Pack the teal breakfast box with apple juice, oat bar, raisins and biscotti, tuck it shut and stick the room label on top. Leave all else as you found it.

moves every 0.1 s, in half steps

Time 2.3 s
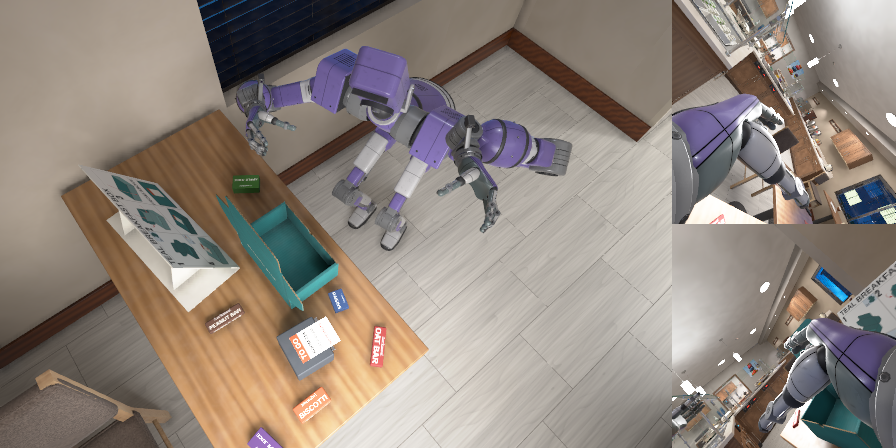C562 R471744449580494441442469425096t515488623i521606624m504606625r487607622e449812544 L579709374440491421421494561096t515512623i521394624m504394625r487393622e654743432

hold
R500498500 L500496500
R501490502e501490502 L501490502e501488504
R501478502e503478503 L501480504e504476505
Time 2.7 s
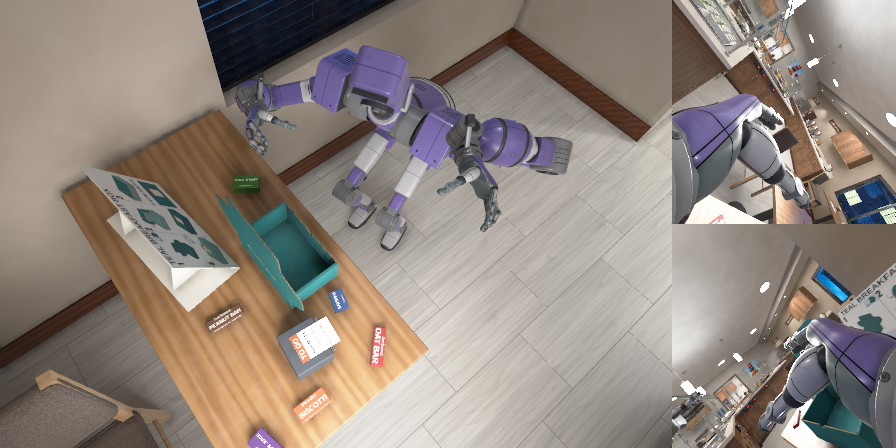C562 R471742449580494441442469425096t515488623i521606624m504606625r487607622e448812544 L579707374440491421421494561096t515512623i521394624m504394625r487393622e654742433

R501468502e505468502 L503468503e505464507
R501462502e505460502 L503462501e503454507
R500454500e503452501 L500454500e503446512
R502446499498500501500e498446501 L500446500498500501500e502440514
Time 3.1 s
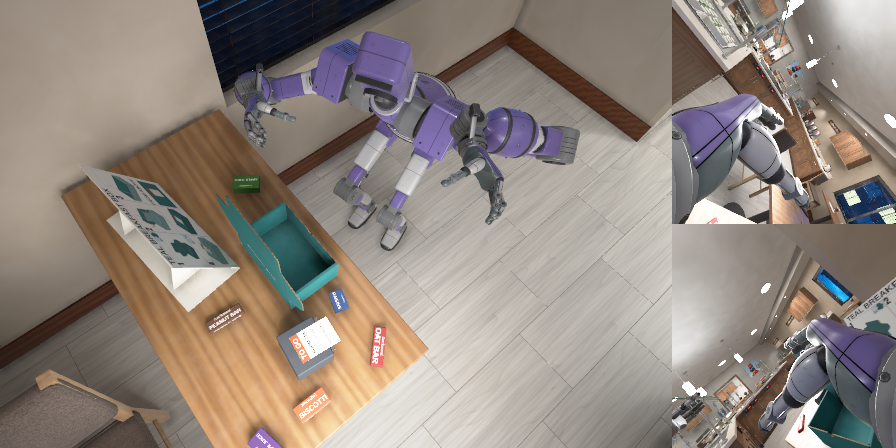C562 R471733449580494441442468425096t515488623i521606624m504606625r487607622e449804544 L580698374440491421421494561096t515512623i521394624m504394625r487393622e655733435

R500446500e500448500 L501446502e502442514
R501452502e503452501 L501452502e502446510
R500460500e504458500 L500460500e503450507
R500458500e504456500 L500458500e501450508
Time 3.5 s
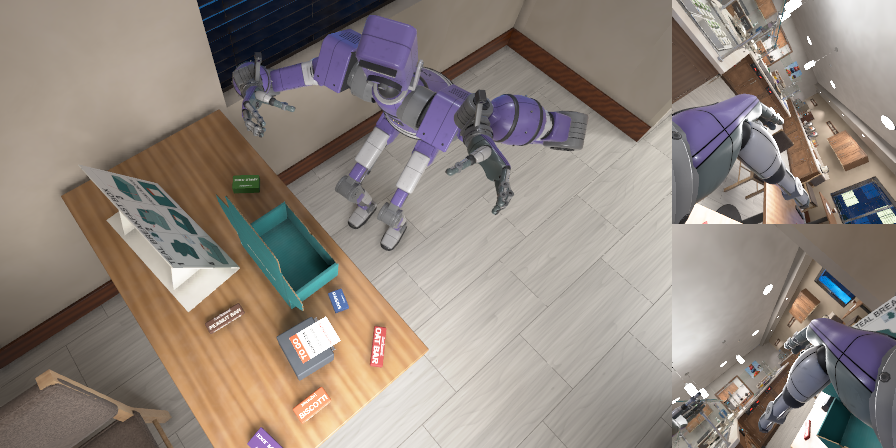C562 R471723449580494441442468425096t515488623i521606624m504606625r487607622e449793544 L580688375440490421421494561096t515512623i521394624m504394625r487393622e656722437

R500456500e502456499 L500458500e501450508
R500460500e502458499 L500458500e500452506
R500460500e504460499 L500460500e500454506
R499458498e502458499 L500458500e500452506
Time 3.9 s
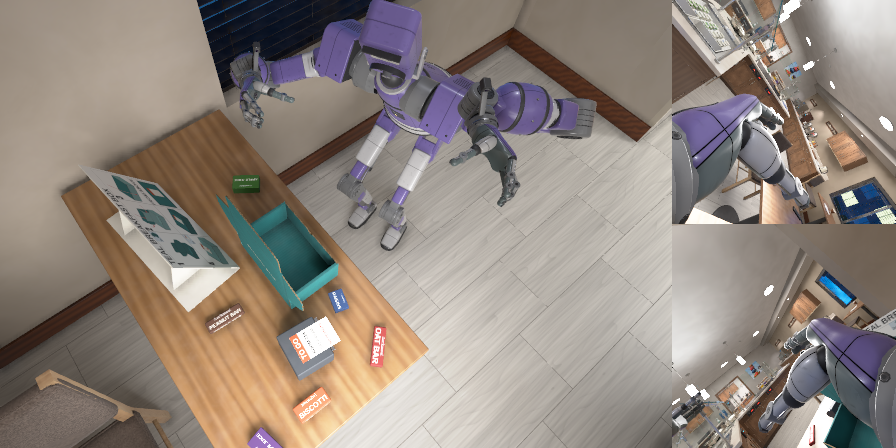C562 R471715449580494441442468425096t515488623i521606624m504606625r487607622e450785544 L580680375440490421421494561096t515512623i521394624m504394625r487393622e656712439

R500458500e502458499 L500458500e500452506
R500458500e502458499 L500458500e500452506
R500458500e502458499 L500458500e500452506
R500454500e501456497 L500454500e501450508
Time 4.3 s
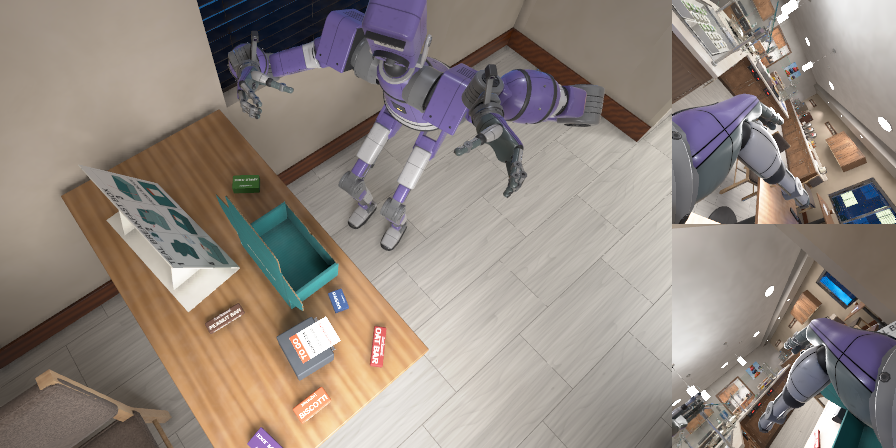C562 R471706449580494441442468425096t515488623i521606624m504606625r487607622e450776544 L580671375440490421421494561096t515512623i521394624m504394625r487393622e656702440

R500458500e501458497 L500456500e500452506
R500456500e501458497 L500456500e500452506
R500458500e502458499 L500458500e500454506
R500456500e502456499 L500456500e500452506
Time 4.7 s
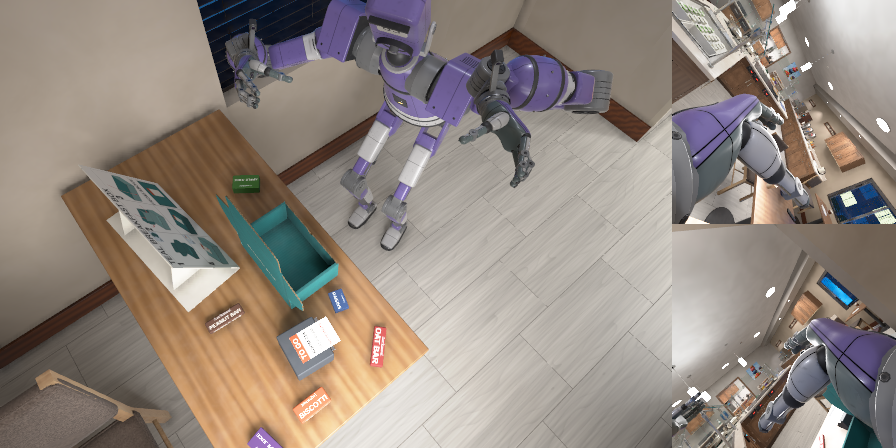C562 R471697449580494441442468425096t515488623i521606624m504606625r487607622e451767544 L580662375440490421421494561096t515512623i521394624m504394625r487393622e656692441

R500458500e502458499 L500458500e500452506
R500456500e501458497 L500458500e500452506
R498456501e504458499 L500458500e500452506
R498458501e504458500 L500458500e500450506
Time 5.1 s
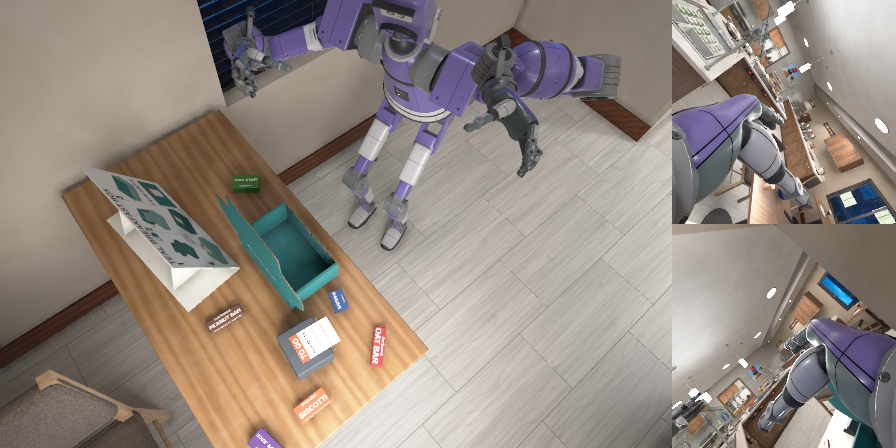C562 R471688449580494441442468425096t515488623i521606624m504606625r487607622e451759543 L580653375440490421421494561096t515512623i521394624m504394625r487393622e656682443

R500460500e506458500 L500458500e500450506
R499462498e508460499 L499462498e500450506
R499470498e512464502 L499468498e501450504
R499478498502500499500e512472502 L499478496502500499500e501460504
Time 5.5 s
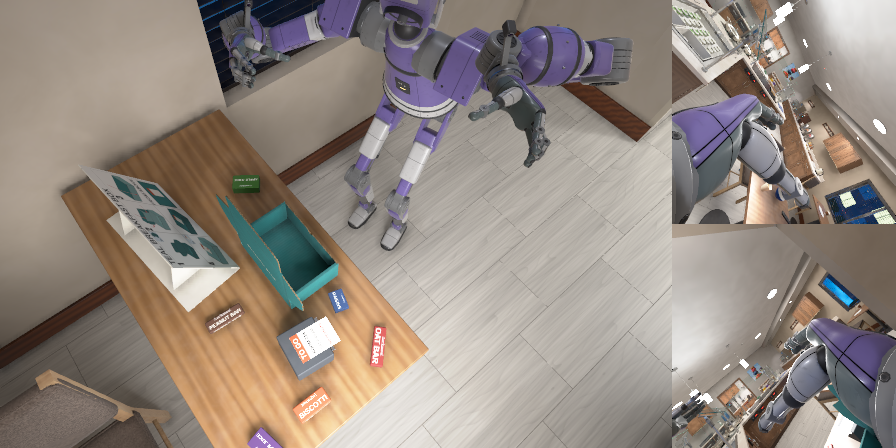C562 R471681449580494441442468425096t515488623i521606624m504606625r487607622e453751543 L580646374440490421421494561096t515512623i521394624m504394625r487393622e656672444

R499490498e507484501 Le500476500
Re502496499 L497500497
R499500498
R500498500
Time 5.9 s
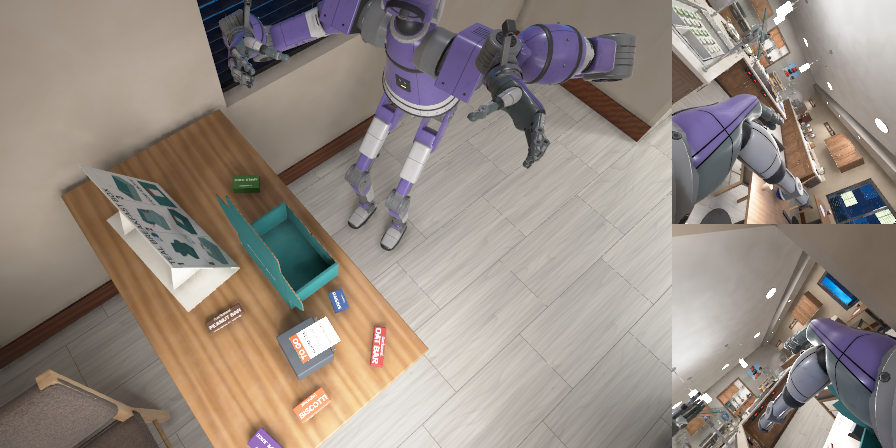C562 R471680448580494441442469425096t515488623i521606624m504606625r487607622e454749543 L579646374440491421421494561096t515512623i521394624m504394625r487393622e656668444

hold
hold
E495501
E474505
E442511
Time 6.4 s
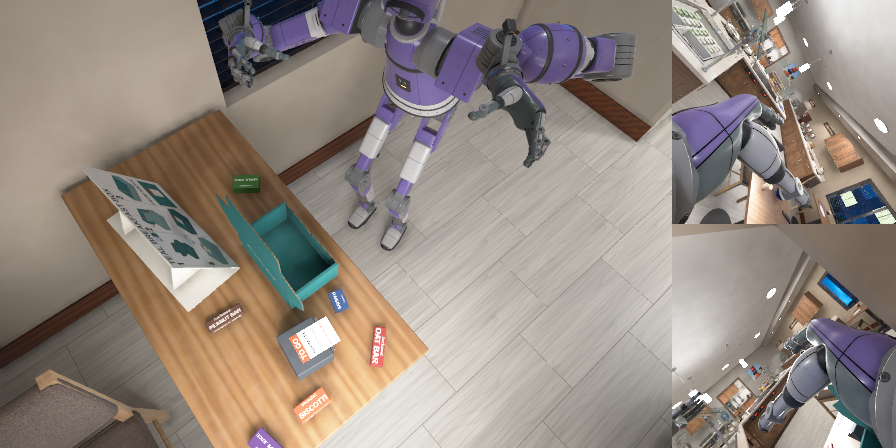C562 R471680449580494441442468425096t515488623i521606624m504606625r487607622e454749543 L579645374440491421421494561096t515512623i521394624m504394625r487393622e656668444

E407517
E382522
E374523
E384521
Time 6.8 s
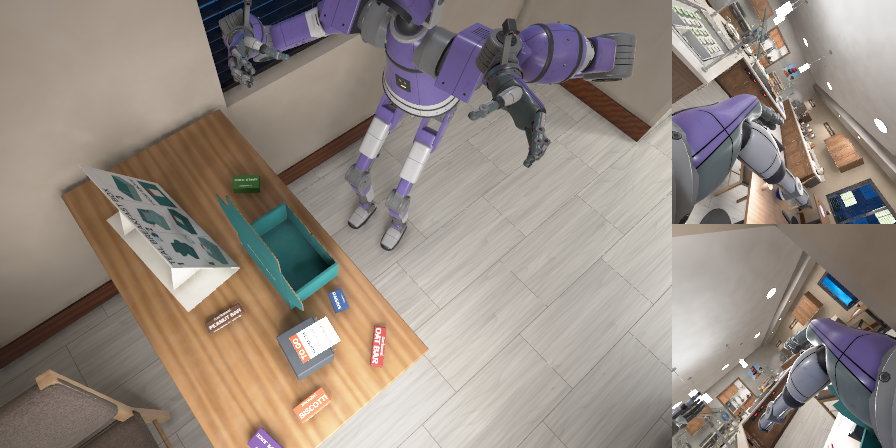C562 R471680449580494441442468425096t515488623i521606624m504606625r487607622e454749543 L579645374440491421421494561096t515512623i521394624m504394625r487393622e656668444

E412516
hold
hold
hold
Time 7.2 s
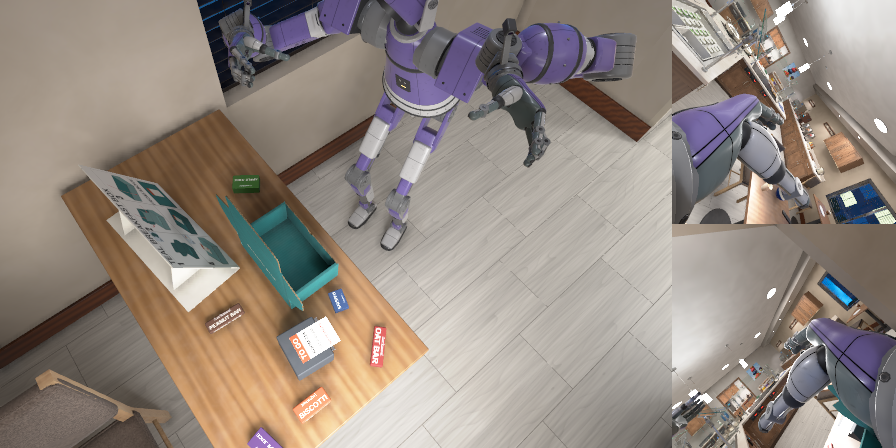C562 R471680449580494441442468425096t515488623i521606624m504606625r487607622e454749543 L579645374440491421421494561096t515512623i521394624m504394625r487393622e656668444

hold
hold
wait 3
B502503498
B505508495
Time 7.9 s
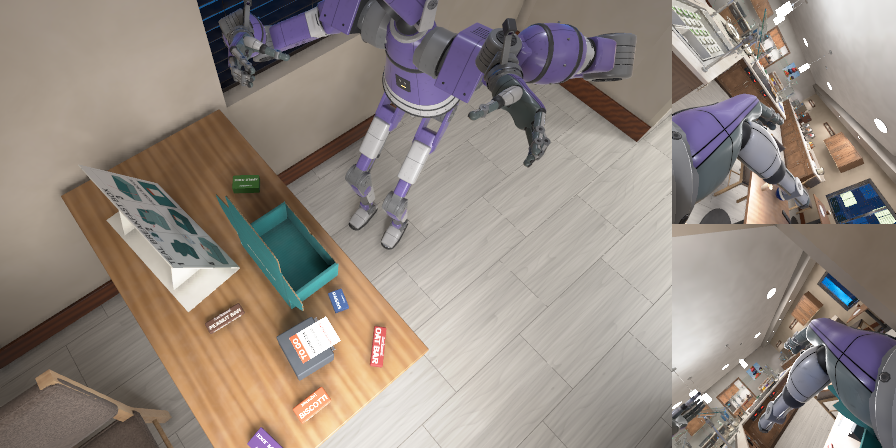C562 R471680449580494441442468425096t515488623i521606624m504606625r487607622e454749543 L579645374440491421421494561096t515512623i521394624m504394625r487393622e656668443

B508513492
B511517490
B514522488
B517526485
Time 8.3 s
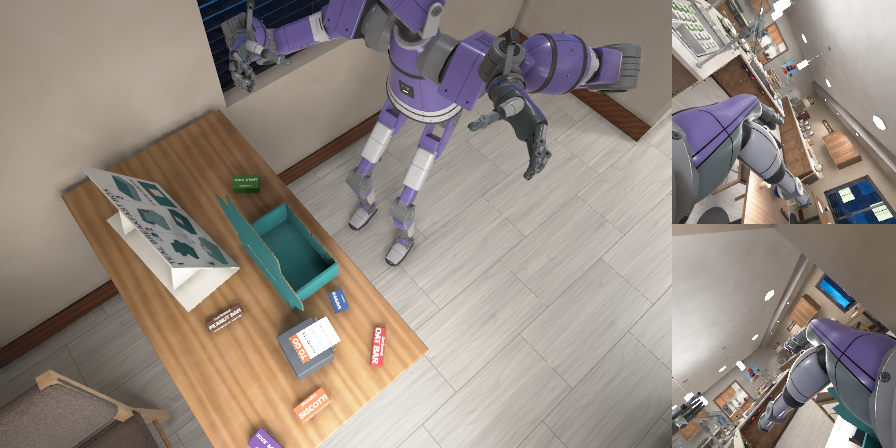C562 R472680444579494438440468427096t515488623i521606624m504606625r487607622e457749539 L578645366438491422423494563096t515512623i521394624m504394625r487393622e657668434

B520529483
B522531481
B523534480
B524537478
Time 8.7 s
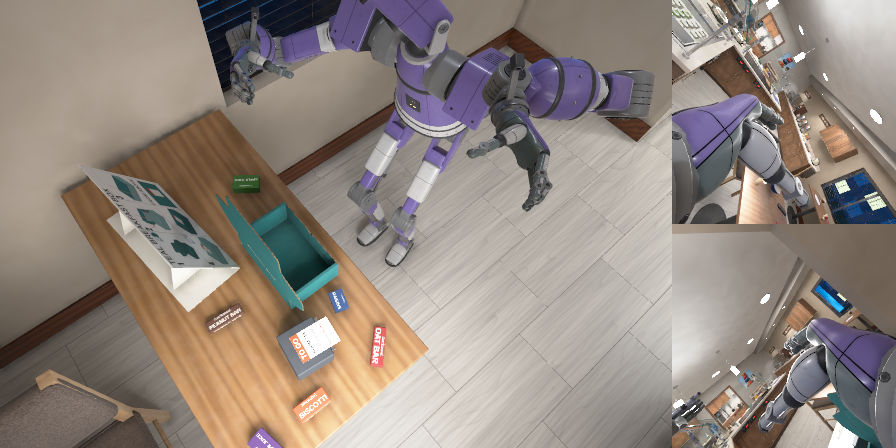C562 R473680434575494434436468430096t515488623i521606624m504606625r487607622e464749530 L575645351434491426426494567096t515512623i521394624m504394625r487393622e657668415

L503500499 B525538477
B526538477
B527539477
B527540476
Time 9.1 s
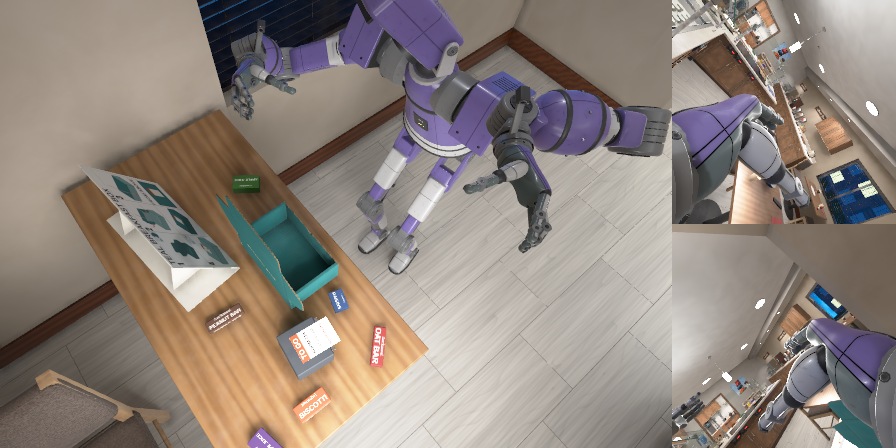C562 R474680423571494429432468434096t515488623i521606624m504606625r487607622e471749519 L570645333429491430431494572096t515512623i521394624m504394625r487393622e656669391

B526539476
B525537478
B524535479
B522533481
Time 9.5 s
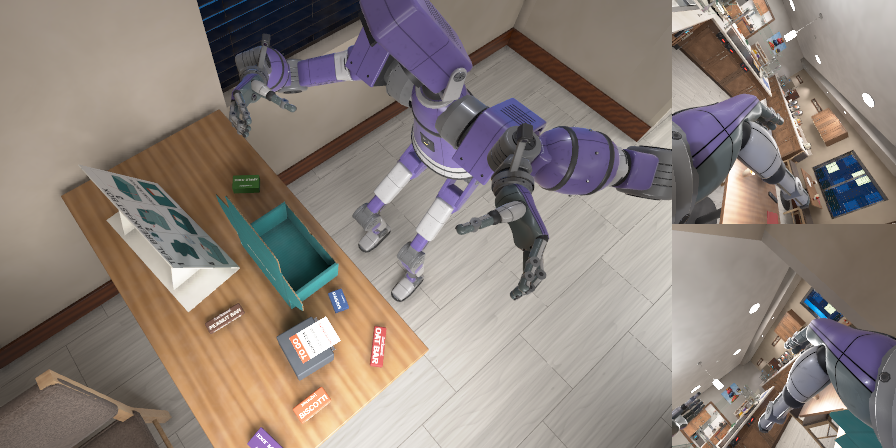C562 R474680411566494425428468439096t515488623i521606624m504606625r487607622e477749507 L564645315424491435435494576096t515512623i521394624m504394625r487393622e654668368

B520530482
B518527484
B515523486
B512519489
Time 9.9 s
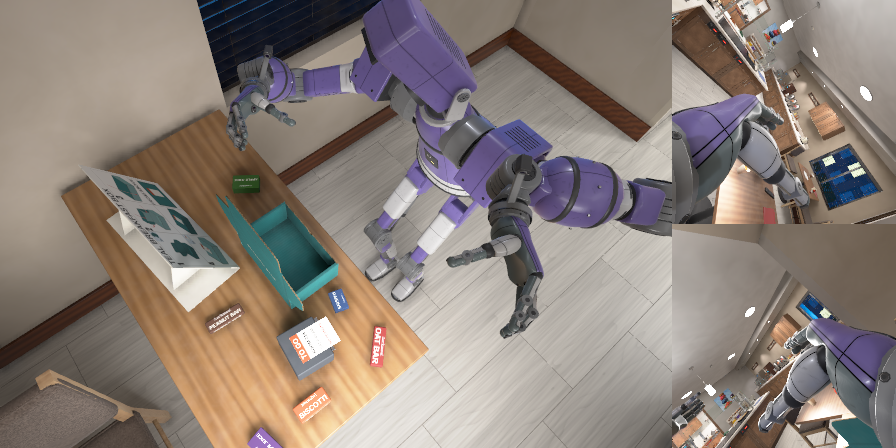C562 R473680402562494422425468442096t515488623i521606624m504606625r487607622e481749499 L559645302421491439439494579096t515512623i521394624m504394625r487393622e651669351

B509514492
B506510494
B503505497
hold
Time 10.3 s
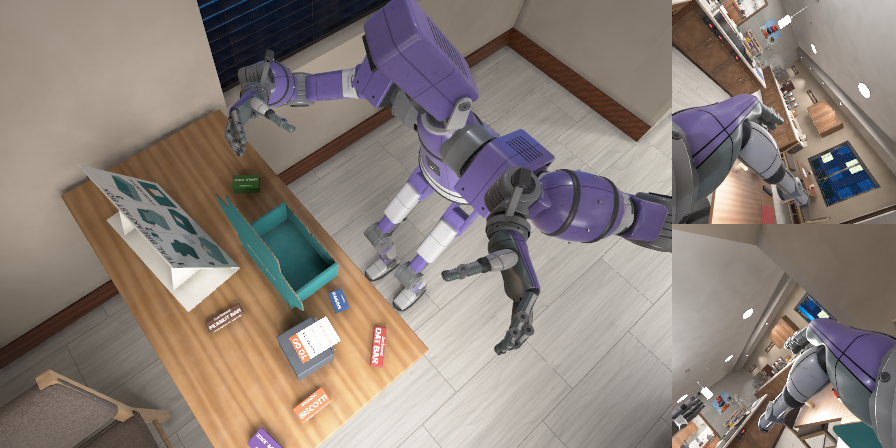C562 R473680399561494421424468444096t515488623i521606624m504606625r487607622e483749496 L557645298420491440441494580096t515512623i521394624m504394625r487393622e650669344

hold
hold
hold
hold
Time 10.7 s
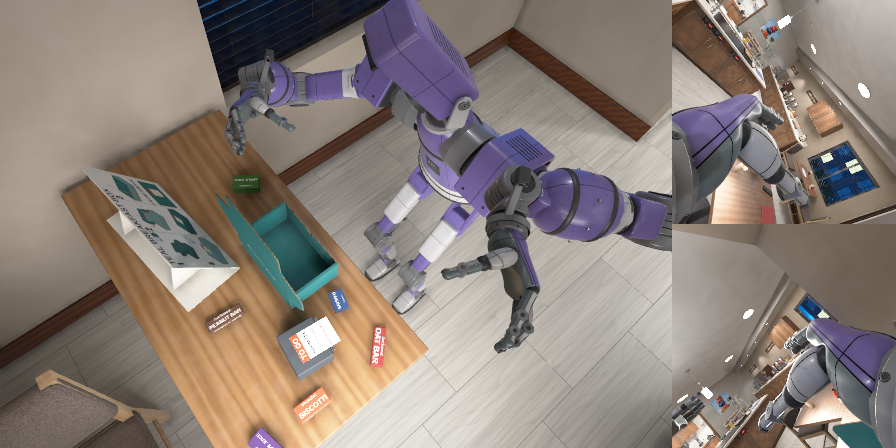C562 R473680400561494421424468444096t515488623i521606624m504606625r487607622e483749496 L557645298420491440441494580096t515512623i521394624m504394625r487393622e650669345

hold
hold
E503501
E521504
E550510
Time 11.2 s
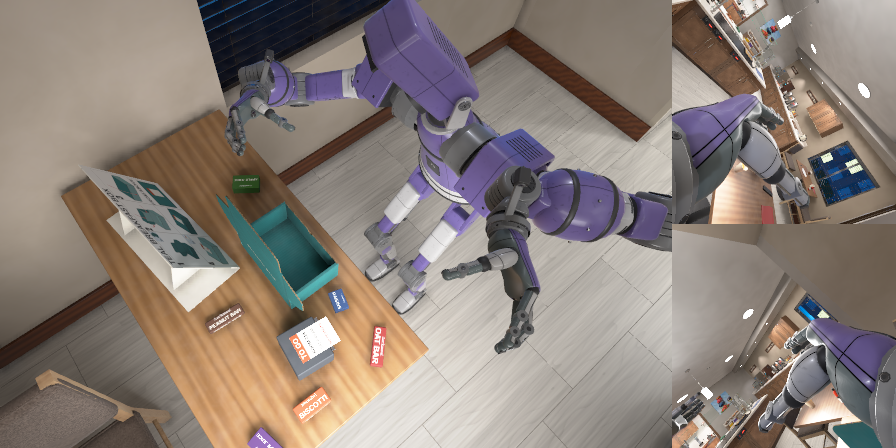C562 R473680400561494421424468444096t515488623i521606624m504606625r487607622e483749496 L557645298420491440441494580096t515512623i521394624m504394625r487393622e650669345

E580516
E595519
E587518
E559512
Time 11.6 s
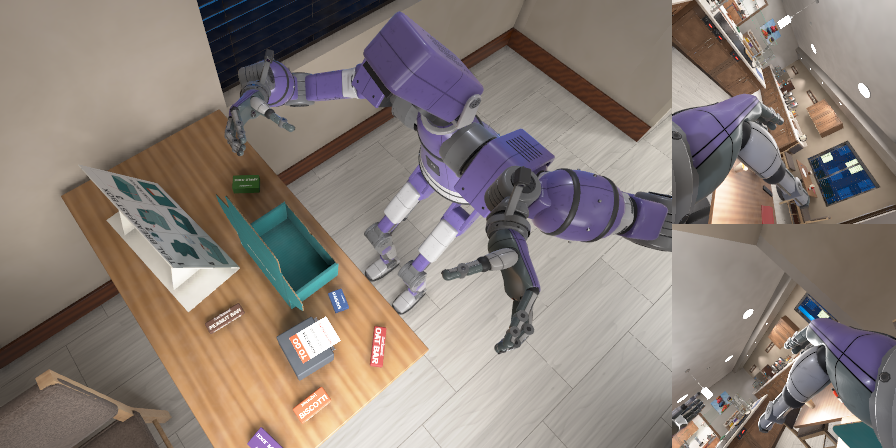C562 R473680400561494421424468444096t515488623i521606624m504606625r487607622e483749495 L557645298420491440441494580096t515512623i521394624m504394625r487393622e650669345

hold
hold
hold
hold
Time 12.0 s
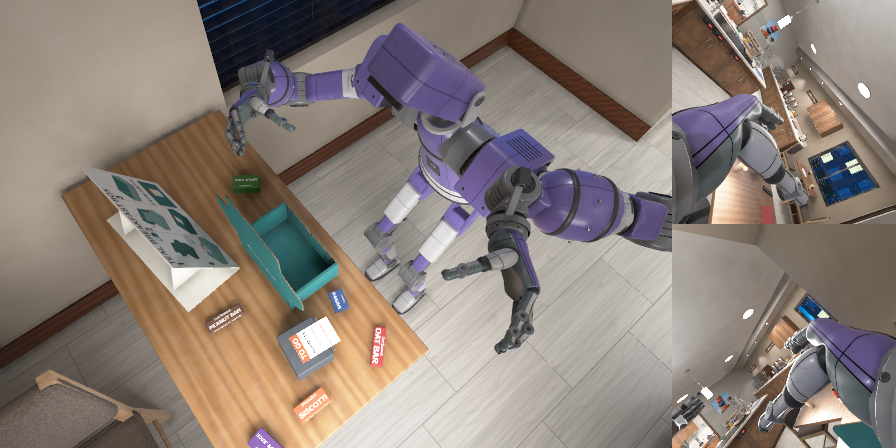C562 R473680400561494421424468444096t515488623i521606624m504606625r487607622e483749495 L557645298420491440441494580096t515512623i521394624m504394625r487393622e650669345

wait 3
Rr500499500
Ri501500500m501500500r500480501
Ri502500500m502500500r501448487
Rr502437457
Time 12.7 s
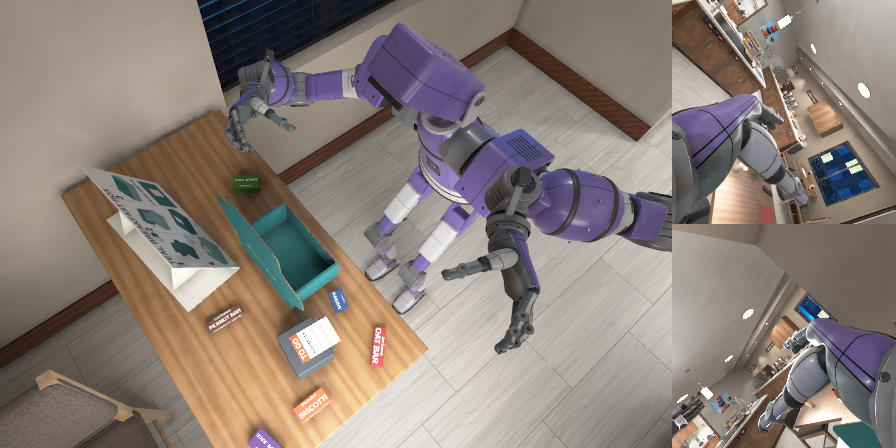C562 R473680400561494421424468444096t515488623i522605624m505606625r488569617e483749495 L557645298420491440441494580096t515512623i521394624m504394625r487393622e650669345

Ri502500500r502457447
Rr502485460
Rr501498486
Rr500500494
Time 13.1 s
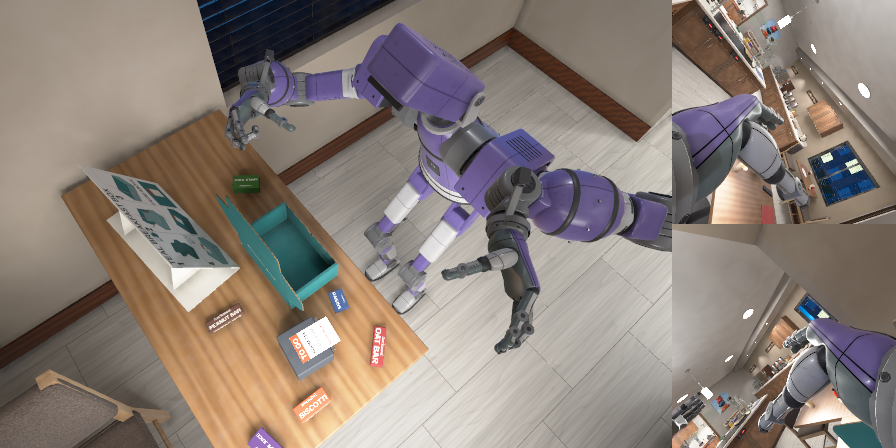C562 R473680400561494421424468444096t515488623i524605624m506606625r490540570e483749496 L557645298420491440441494580096t515512623i521394624m504394625r487393622e650669345

hold
Lr500502500
Li501500500m501500500r500520501
Li502500500m502500500r501552487
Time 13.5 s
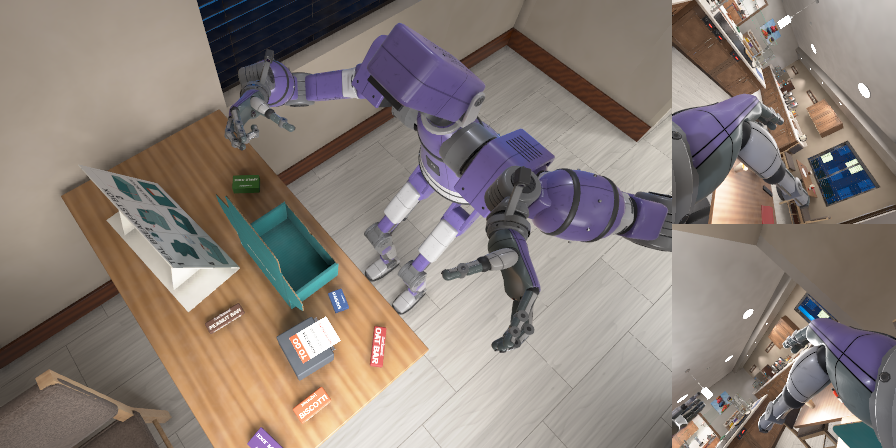C562 R473680400561494421424468444096t515488623i524605624m506606625r490540566e483749496 L557645298420491440441494580096t515512623i522395624m504394625r487405623e650669345

Lr502563458
Li502500500r502543447
Lr502516459
Lr501502485
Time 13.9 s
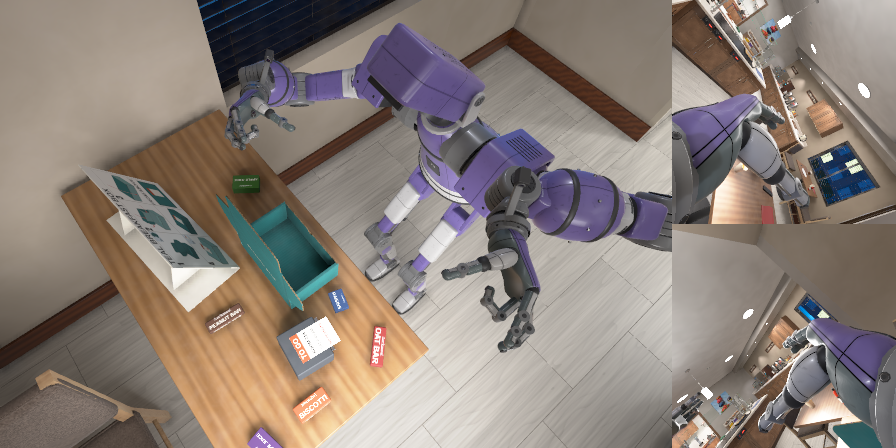C562 R473680400561494421424468444096t515488623i524605624m506606625r490540566e483749495 L557645298420491440441494580096t515512623i524395624m506394625r490460570e650669345

Lr500500494
hold
L497506500503502500500
L488518499508506499500
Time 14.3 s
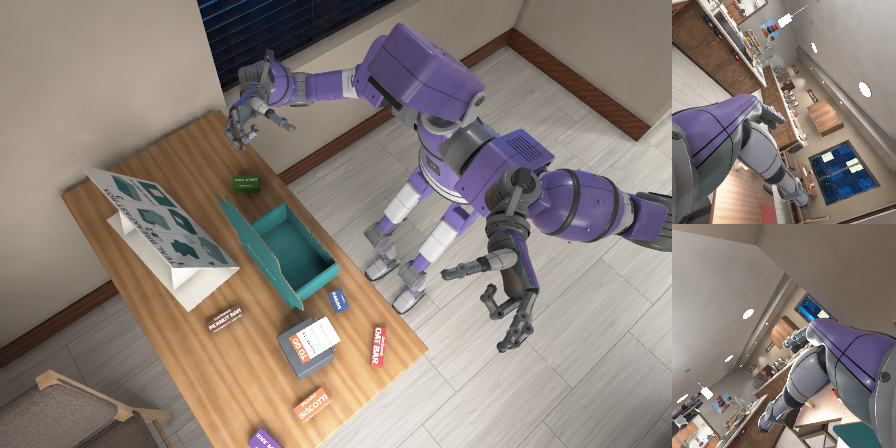C562 R473680400561494421424468444096t515488623i524605624m506606625r490540566e483749495 L557646298420492441441493581096t515512623i524395624m506394625r490460566e650669344

L477534498514512498500
L465554497521520498500e498514486
L454574502531526498500e497518483
L446590511540532499500e495524479
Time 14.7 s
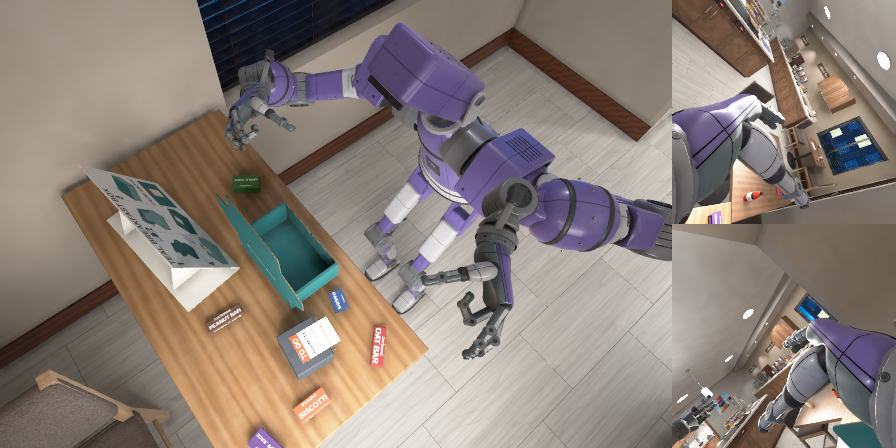C562 R473680400561494421424468444096t515488623i524605624m506606625r490540566e483749496 L549659299412503453453479586096t515512623i524395624m506394625r490460566e650671342

L437604524549538500500e494530474
L431612539558544505500e494536471
L431610556565548509500e495542469
L432606574571550514500e493548468
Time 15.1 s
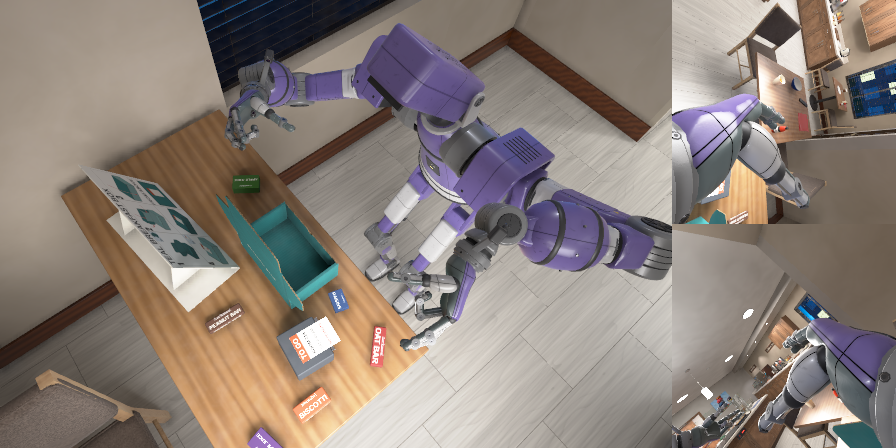C562 R473680400561494421424468444096t515488623i524605624m506606625r490540566e483749496 L534681309402511486482442579096t515512623i524395624m506394625r490460566e648678336

L435596591580550522500e492554467
L441576600588548528500e493560468
L450550602595544536500e494566471
L458524593601538540500e491574471
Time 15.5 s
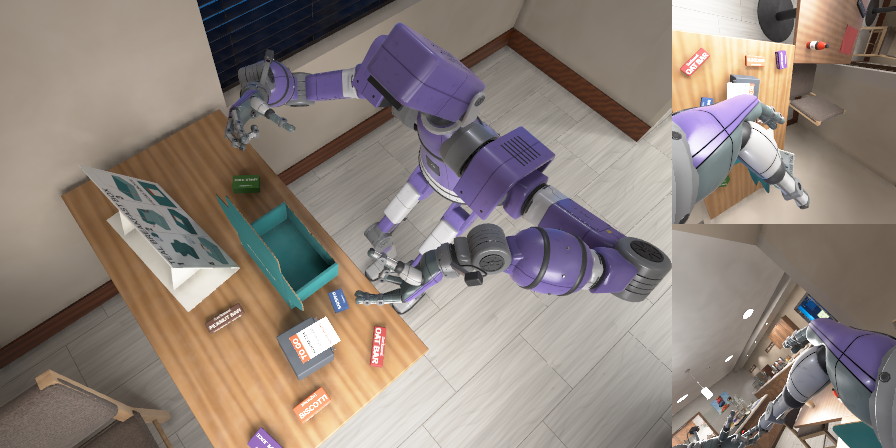C562 R473680400561494421424468444096t515488623i524605624m506606625r490540566e483749496 L523694330402487517518406530096t515512623i524395624m506394625r490460566e646689330

L468500576606528544500e491578474
L477484545611516547500e490580480
L486478510612504546500
L493484475617494542500
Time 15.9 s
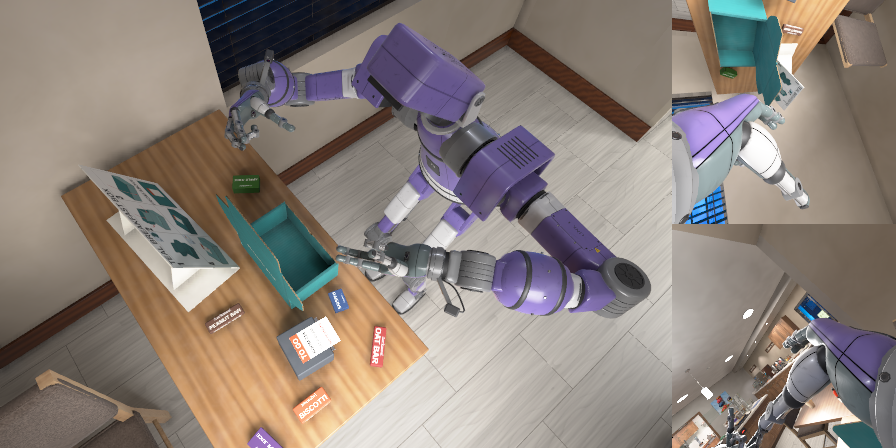C562 R473680400561494421424468444096t515488623i524605624m506606625r490540566e483749496 L519689336415448498548424456096t515512623i524395624m506394625r490460566e645703326

L499502443619482536500
L502530421618474528500e493584503
L506564406616466519500e497580508
L510600404613460507500e496578512
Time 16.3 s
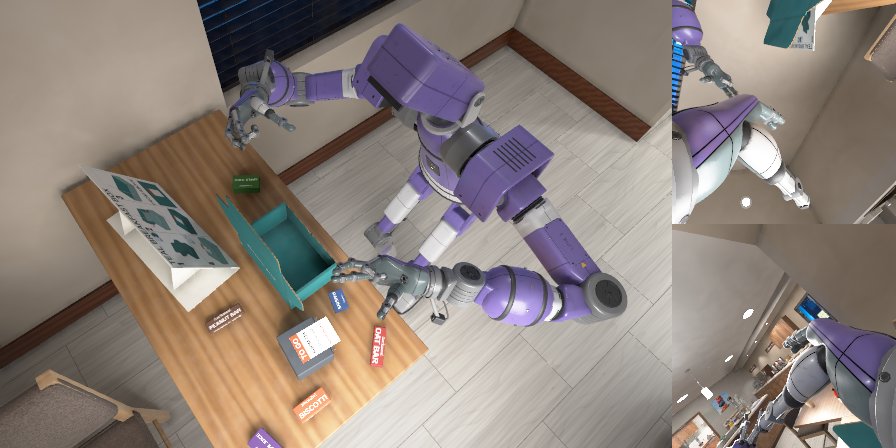C562 R473680400561494421424468444096t515488623i524605624m506606625r490540566e483749496 L520698317431460440569486429096t515512623i524395624m506394625r490460566e644721326

L516628418606460497500e500570517
L523656437603462487500e502566521
L528670464596464480500e501562523
L533674492590468473500e500556524
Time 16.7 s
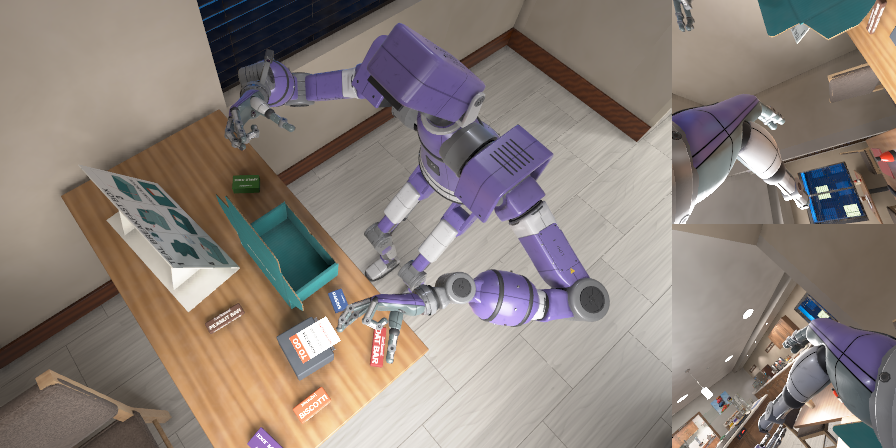C562 R473680400561494421424468444096t515488623i524605624m506606625r490540566e483749496 L526733305450520415586521454096t515512623i524395624m506394625r490460566e644735330

L536668518581474469500e500550524
L539658538575478467500e500544524
L540638551568484467500e501538523
L538614557556488469500e499532522
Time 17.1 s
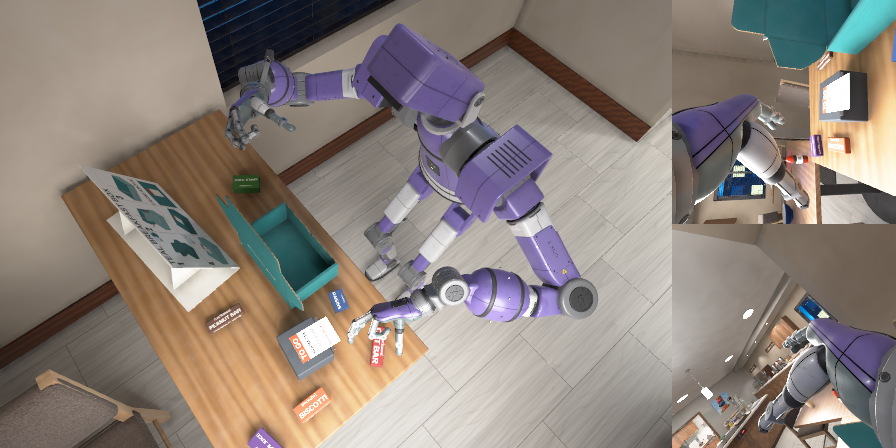C562 R473680400561494421424468444096t515488623i524605624m506606625r490540566e483749496 L535766314472569433596518478096t515512623i524395624m506394625r490460566e644745336

L536594560549492473500e500528520
L529570555539496476500e500522514
L525554547531498480500e499516512
L518534533521498488500e499510509
